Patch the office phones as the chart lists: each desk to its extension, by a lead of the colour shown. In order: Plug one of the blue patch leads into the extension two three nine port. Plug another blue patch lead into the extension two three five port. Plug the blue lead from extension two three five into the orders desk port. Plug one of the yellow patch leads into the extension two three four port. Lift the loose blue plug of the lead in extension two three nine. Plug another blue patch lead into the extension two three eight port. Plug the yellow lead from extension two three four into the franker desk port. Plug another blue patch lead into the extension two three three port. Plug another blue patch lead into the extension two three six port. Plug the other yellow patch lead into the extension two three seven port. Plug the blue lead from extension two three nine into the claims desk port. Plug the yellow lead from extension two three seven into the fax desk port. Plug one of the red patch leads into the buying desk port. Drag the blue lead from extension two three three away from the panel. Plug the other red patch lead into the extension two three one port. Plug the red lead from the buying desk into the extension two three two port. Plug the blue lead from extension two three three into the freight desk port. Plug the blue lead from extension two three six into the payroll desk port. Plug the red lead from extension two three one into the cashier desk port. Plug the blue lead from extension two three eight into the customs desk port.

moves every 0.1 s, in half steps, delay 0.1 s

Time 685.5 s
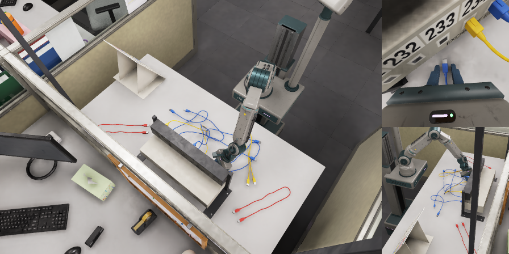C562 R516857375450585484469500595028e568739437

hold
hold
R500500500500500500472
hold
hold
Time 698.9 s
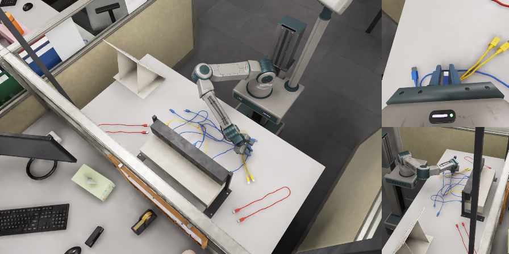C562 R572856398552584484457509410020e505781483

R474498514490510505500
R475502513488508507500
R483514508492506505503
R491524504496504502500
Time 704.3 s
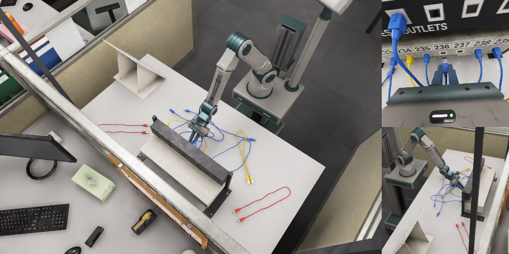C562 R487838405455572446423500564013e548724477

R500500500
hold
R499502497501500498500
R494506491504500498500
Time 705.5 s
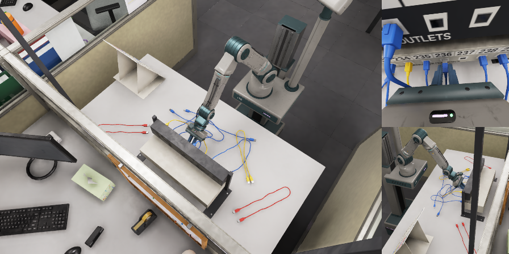C562 R483839401456573448423500564013e546727473

R489500488
R488500485
R488502485
R485502483
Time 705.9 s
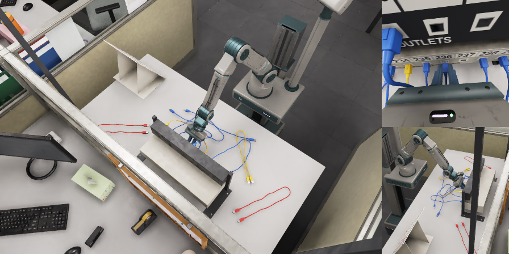C562 R482839400456573448423500564013e545728472

R485504483
R489504488
R492502490
R496502495
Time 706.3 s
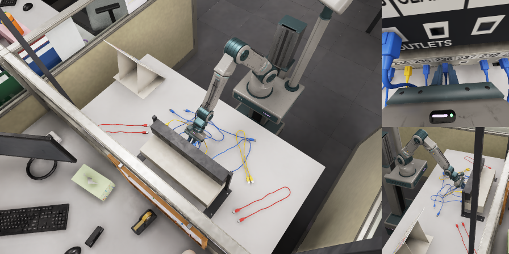C562 R482839399456573448423500564013e544728471

R500500500
hold
R500500500
hold
hold
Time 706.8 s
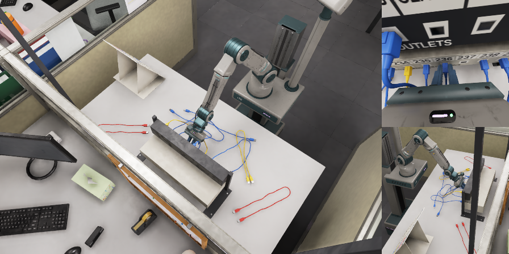C562 R482839399456573448423500564013e545728472

R500500500500500500515
hold
hold
hold
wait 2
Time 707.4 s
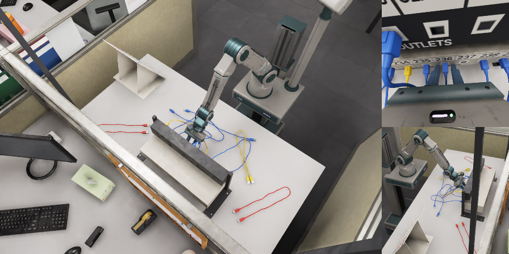C562 R482839399456573447423499564028e545728472

R504494505
R515482517
R529468533
R539458546
R546456558
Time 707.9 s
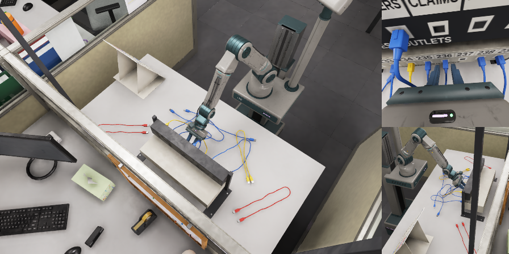C562 R484837401456573447423500564028e548725475

R552458564
R561462565
R572466555503494499500
R580472530504486498500
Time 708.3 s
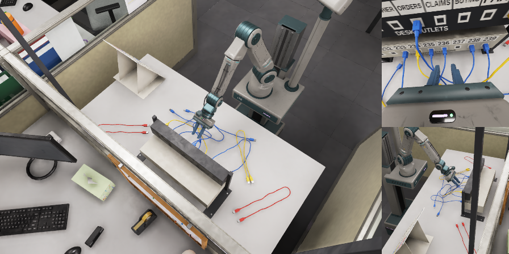C562 R495827415456573447423500564028e559716487

R587482487505476496500
R588492447505470496500
R589498424507466497500
R586500417507464497500
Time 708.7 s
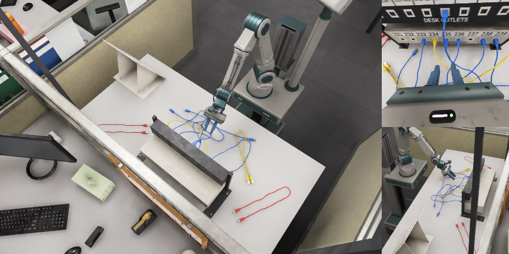C562 R513823414465575444415499552028e567712493

R585504419508464495500
R582508420505464496500
R583514422505464496500
R583520422507464497500
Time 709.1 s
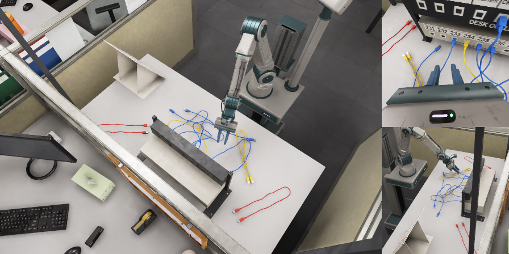C562 R530823397481578441404499530028e563714489

R580526423507466497500
R581532426506466499500
R579536429506466499500
R577538428506466499500
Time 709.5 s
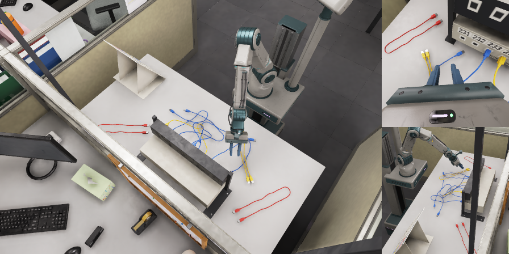C562 R547829381497581442400500505028e556719478

R575542427506468502500
R572546432506470502500
R565552442504474500500
R546558458503480499500
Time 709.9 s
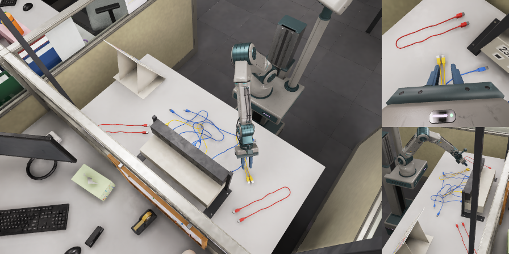C562 R563837367509584447402500482028e551728463

R525556476500488500500
R510544492
R503522499
R499506502500500500500
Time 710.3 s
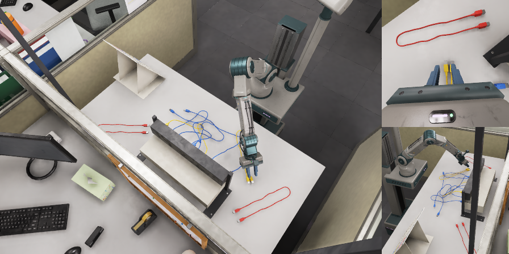C562 R569849361515585449404500472028e550736452

hold
hold
hold
R505508515
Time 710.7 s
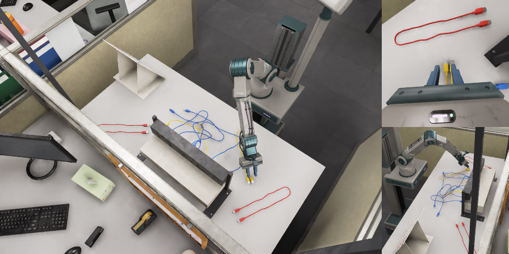C562 R569850361515585449404500472028e550736452

R506520528500502500500
R506528528
R503530518
R499530509
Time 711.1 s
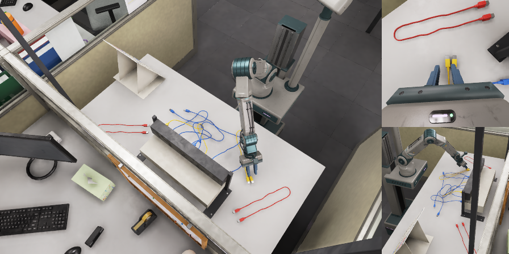C562 R570852364514585449404500473028e552735451

R494526501
R484516495
R475506491
R481502488
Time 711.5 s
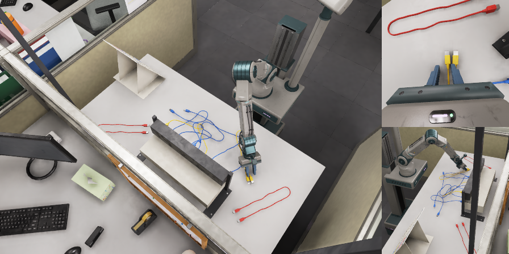C562 R569858365514585449404500473027e552737448

R501502484
R513504480
R515504476
R510504485
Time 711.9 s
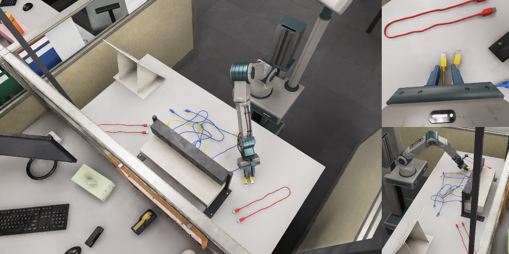C562 R567858363514585449404500473028e551739447

R505504492
hold
R502504497501500498500
hold
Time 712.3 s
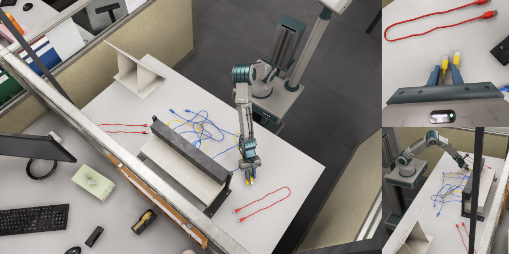C562 R569858361514585449404499473028e552739446

hold
hold
R503504499500500500489
hold
hold
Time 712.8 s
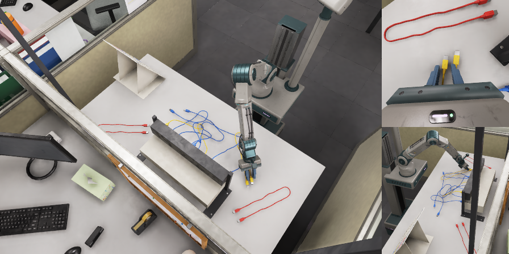C562 R569858361514585449404500473028e552739446

hold
R498500499
R502500494
R504500490
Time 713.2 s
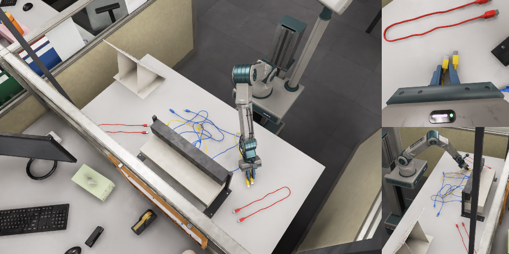C562 R569858360514585449404500473017e552740445

hold
hold
R497498501
hold
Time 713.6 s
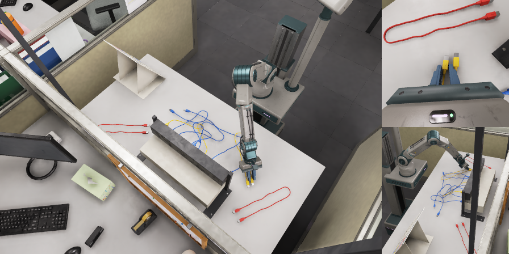C562 R570858359514585449404500473017e553740445

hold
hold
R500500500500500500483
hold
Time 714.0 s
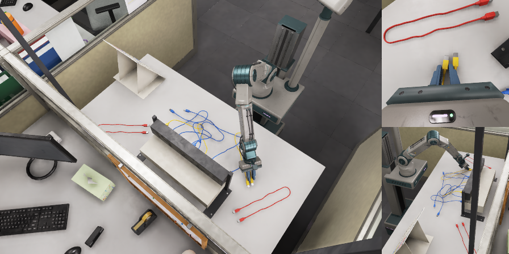C562 R569858359514585449404500473017e552740445

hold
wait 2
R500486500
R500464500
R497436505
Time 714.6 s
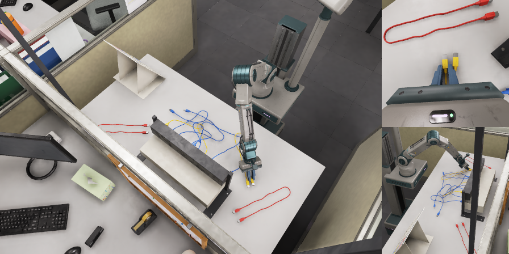C562 R569858359514585449404500473013e552740445

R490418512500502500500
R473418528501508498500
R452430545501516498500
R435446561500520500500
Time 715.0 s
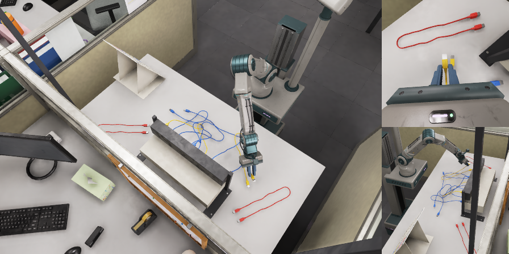C562 R567843362512585449403500476002e551732456

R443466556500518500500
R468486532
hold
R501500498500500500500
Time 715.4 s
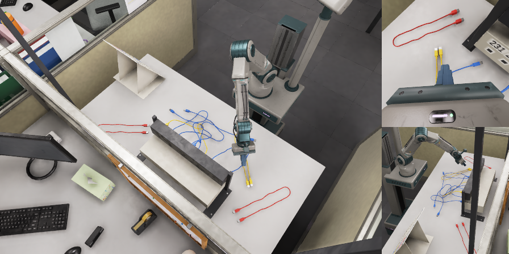C562 R556835372507585448401500487000e550726468

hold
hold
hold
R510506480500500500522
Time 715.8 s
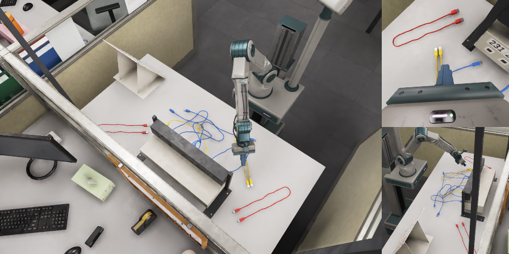C562 R556835372507585448401500487000e551726468

R521514459500502500500
R533524438
R537526427500502500500
R540528423500502500500
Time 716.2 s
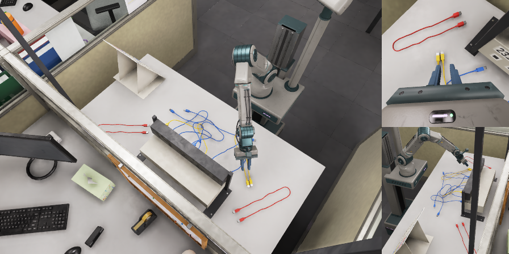C562 R559836366506585448401500488022e553728461

R539530425500504500500
R530540438
R520550454
R508554472
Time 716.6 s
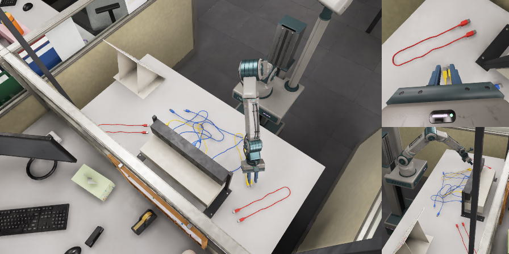C562 R568844349506585448401500490022e560735446

R504546483
R500526493
hold
R499500502
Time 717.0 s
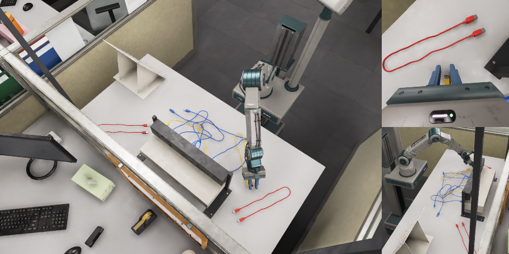C562 R569853345505585448401500490022e562741438

hold
R500502500
R501512498
R501522498498502499500
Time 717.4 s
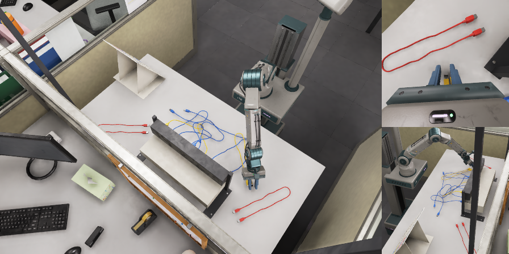C562 R569853345505585448401500490022e562741438

R500524504
R499518513
R497510519
R498504522
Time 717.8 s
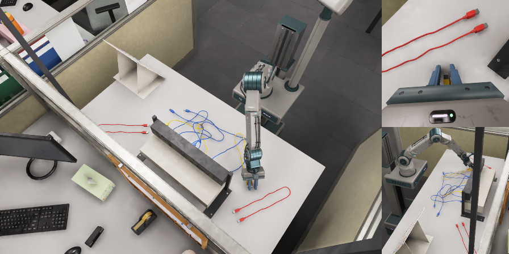C562 R569857346505585447400500491022e563742436

R498502525
R498500525
R498500525
R496500526
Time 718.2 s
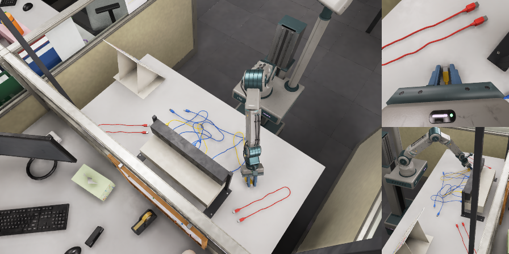C562 R568858351505584447400500491022e564740438

R497500524
R498500522
R499500513
R498500506
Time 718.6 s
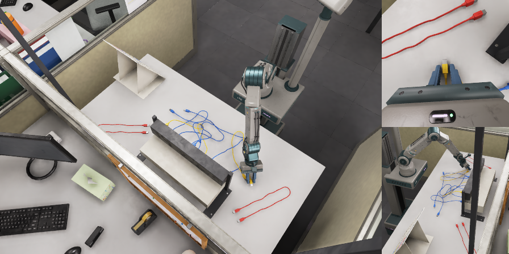C562 R568858356505585447400500491022e564738440

hold
hold
hold
R500500500500500500478
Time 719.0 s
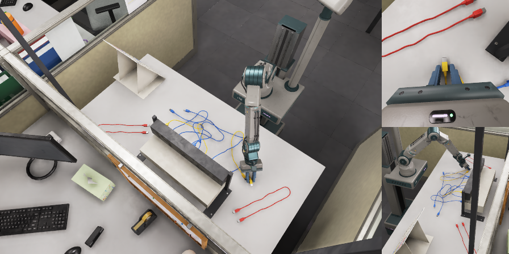C562 R568858357505585447400500491022e564738441

hold
hold
hold
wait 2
R500478500
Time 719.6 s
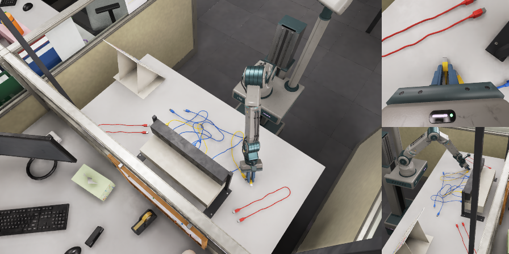C562 R568858357505585447400500491013e564738441

R499452502
R493424507
R484414518500504500500
R465420537500510500500
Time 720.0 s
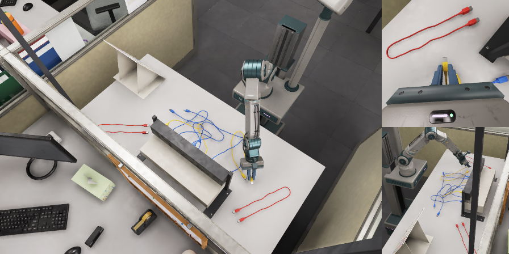C562 R567850357505585447400500491013e562733446

R447438556500514500500
R433454568500516500500
R427462574502518501500
R427464577502520501500
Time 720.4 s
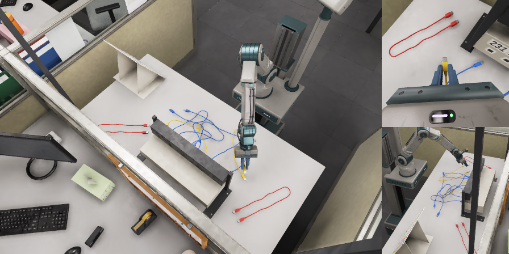C562 R557836367500584446400500500013e560724462

R427466577500520500500
R425466576500520500500
R425466576500520500500
R427466577503520499500
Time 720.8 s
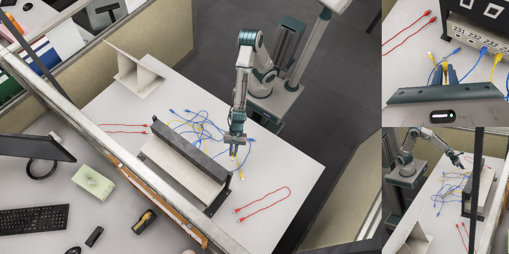C562 R542828383492584447401500514013e559718477

R427466577502520501500
R425468576500520500500
R424470575500518500500
R421474575500518500500e497496564
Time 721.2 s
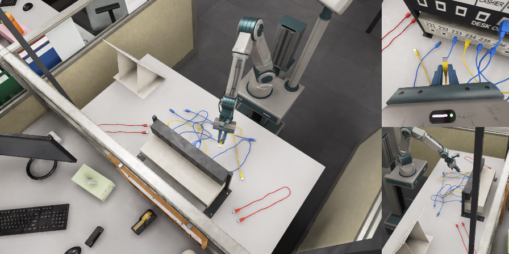C562 R525820401484585449405500530013e560714492

R421476575500520500500
R419482574500520500500
R416490572500520500500
R413504570500522500500
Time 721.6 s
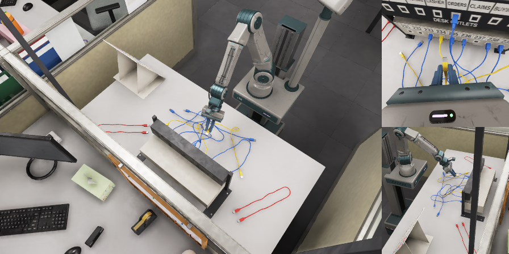C562 R509816416477585452410500543013e560714504

R414520561500524500500
R425548535502524501500
R441574507502524501500
R452580479500520500500
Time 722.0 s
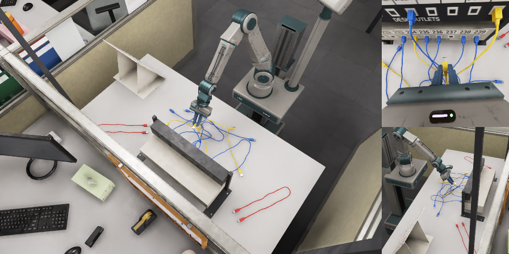C562 R492823427470585456418500557013e555716506

R459570464500514500500
R458552454500508500500
R460536451
R465522454
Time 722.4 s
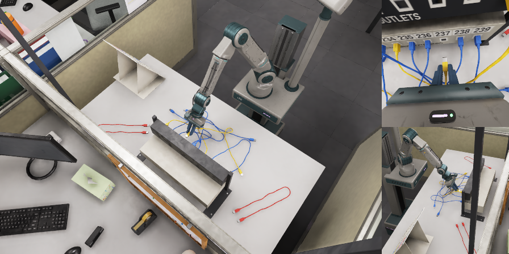C562 R483836419467585459423501564013e545722491

R472512463
R481504478499502502500
R494502491
hold
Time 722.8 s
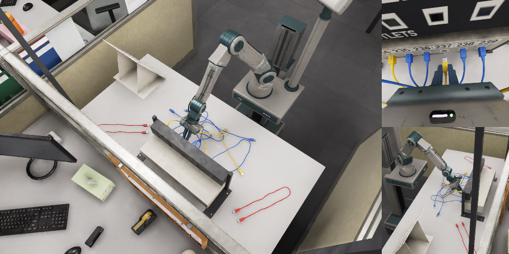C562 R478839413466585459423500564013e540727484

hold
R494498494503498499500
R489498491
R489500488
